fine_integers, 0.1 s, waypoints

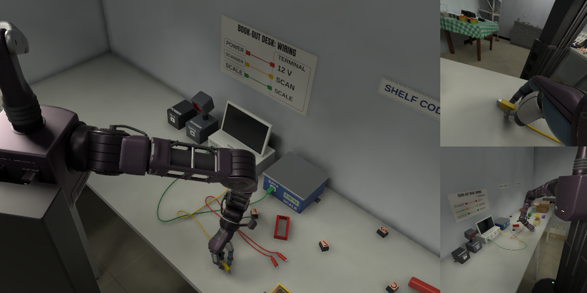R 130 -429 14, -31 -29 -91, -67 75 -1, 5, tips 13 27 104, 13 52 105, 5 37 62, -8 34 55, -18 33 50. Base. Camera -549 -509 1139, 73 11 -68, 16 -99 1
13045,-42876,1406,9692,-25521,2267,496,1286,2687,10403,1326,5213,10538,540,3674,6225,-813,3373,5511,-1818,3285,4972,0,0,0

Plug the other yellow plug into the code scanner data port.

12911,-42788,1851,9517,-25581,2222,512,1214,2588,10501,1281,5067,10519,538,3671,6181,-813,3374,5518,-1803,3286,4980,-23,-12,2
